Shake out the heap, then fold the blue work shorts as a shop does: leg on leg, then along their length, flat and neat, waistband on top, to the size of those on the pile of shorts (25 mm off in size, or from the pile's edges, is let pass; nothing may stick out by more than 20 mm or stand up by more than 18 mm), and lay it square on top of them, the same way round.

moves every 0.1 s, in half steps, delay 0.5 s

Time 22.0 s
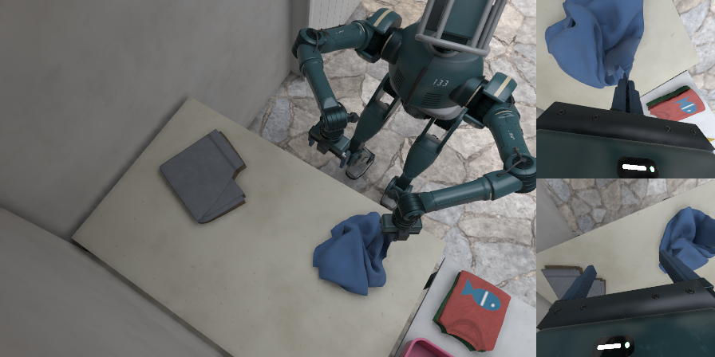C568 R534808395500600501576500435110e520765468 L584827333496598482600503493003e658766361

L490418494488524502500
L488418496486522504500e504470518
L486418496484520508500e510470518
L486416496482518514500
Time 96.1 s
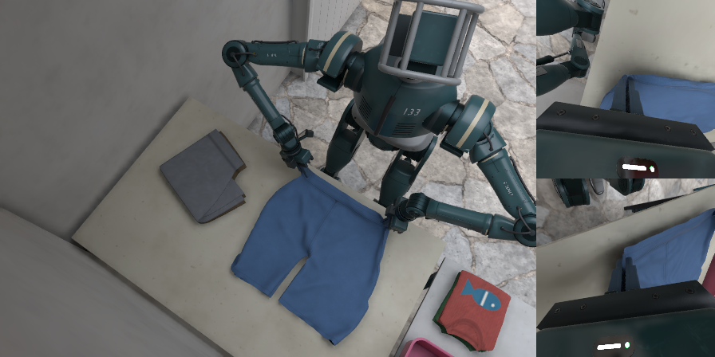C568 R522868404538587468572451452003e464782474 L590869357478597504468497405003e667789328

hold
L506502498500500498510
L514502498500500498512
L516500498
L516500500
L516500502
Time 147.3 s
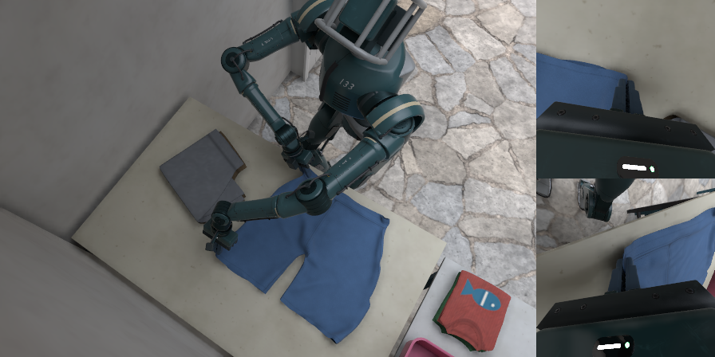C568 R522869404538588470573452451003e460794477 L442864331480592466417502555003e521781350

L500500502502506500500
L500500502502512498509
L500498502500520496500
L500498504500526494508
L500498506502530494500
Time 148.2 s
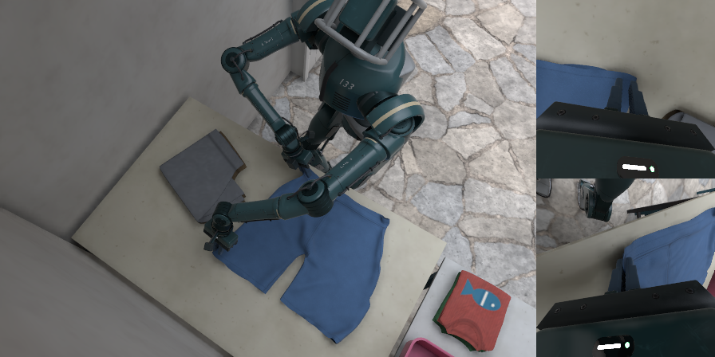C568 R522869404538588470573452451003e460794477 L442863332478593471427504568020e522781349

L502500506502530494508
L502500506502528494500
L500500504502528494504
L500500504500524494500
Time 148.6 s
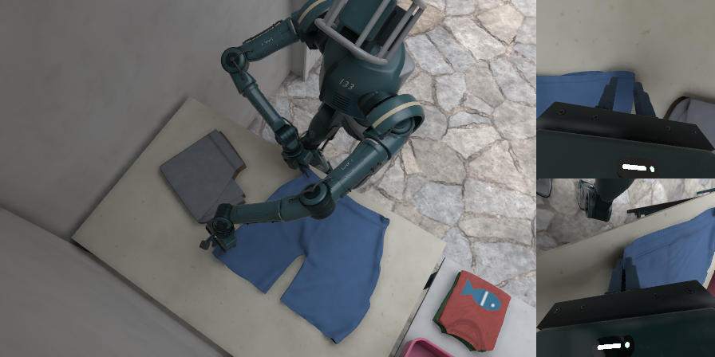C568 R522869404538588470573452451003e460794477 L442863333477594476441506581038e523781347

L502498502500516496500
L502500502500508498500
L500500500
hold
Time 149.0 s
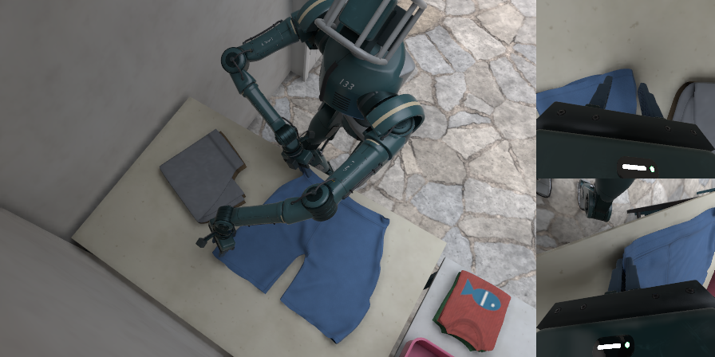C568 R522869404538588470573452451003e460794477 L442863334476595482462508592050e524782346

hold
L500502500502506500500
L500504500502512500500
L502506500502520502500
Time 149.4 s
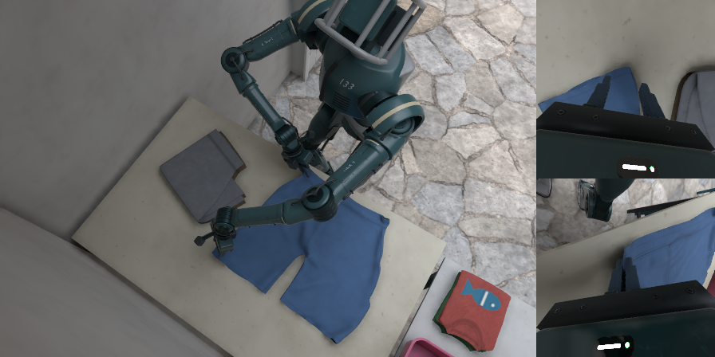C568 R522869404538588470573452451003e460794477 L442863334476596483467508594050e525782346

L500506502502526502500
L502508504504530502500
L502508504504530502500
L502510502504528502500
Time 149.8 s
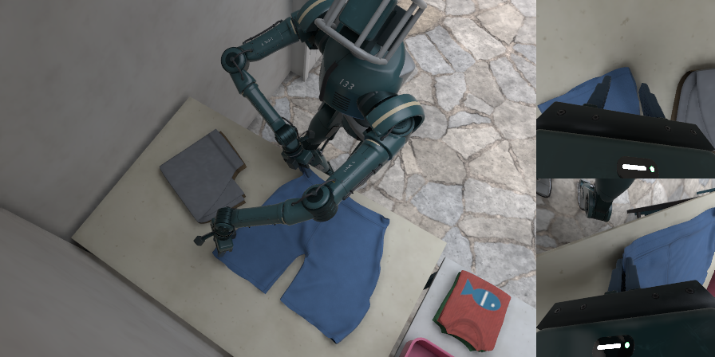C568 R522869404538588470573452451003e460794477 L442863334476596485471507595050e525782346

L500508504504528502500
L500508502504530502500
L502508502504530502500
L502508502504528502500
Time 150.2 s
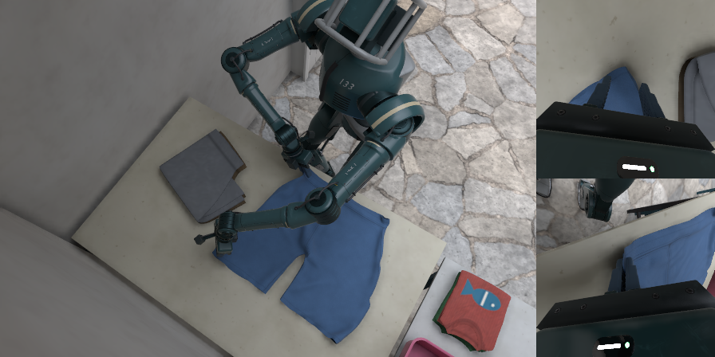C568 R522869404538588470573452451003e460794477 L442865335472596494494505600050e527784343

L502508502504528502500
L502510504504530500500
L502508504502528502503
L502506504502522502500
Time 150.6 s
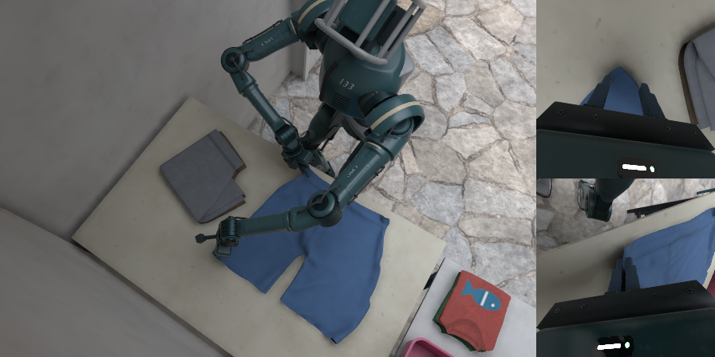C568 R522869404538588470573452451003e460794477 L442866335470595501512502599050e529787343

L502504500502518502500
hold
hold
hold
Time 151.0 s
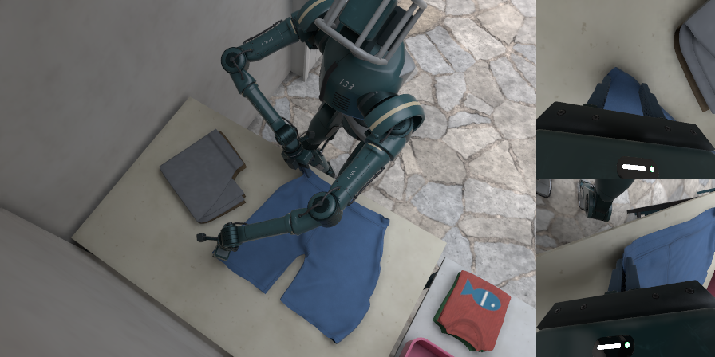C568 R522869404538588470573452451003e460794477 L443868336470595511534501594053e529790344

hold
hold
L500502500
L500508500
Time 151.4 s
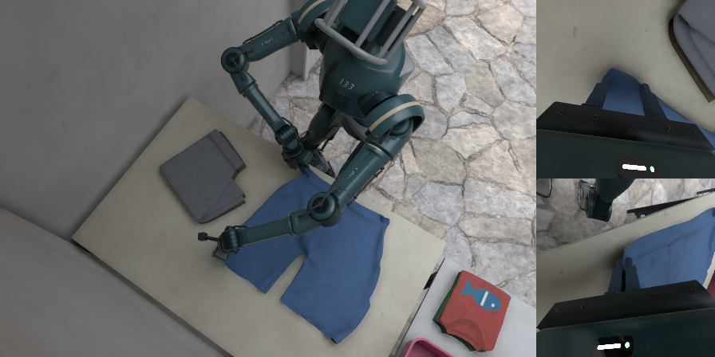C568 R522869404538588470573452451003e460794477 L443869336470594513540500592053e529792344

L500512500
L500512500
L500512500500500498497
L500512500500500498496
L500512500
L502512500500500500503
L500512500
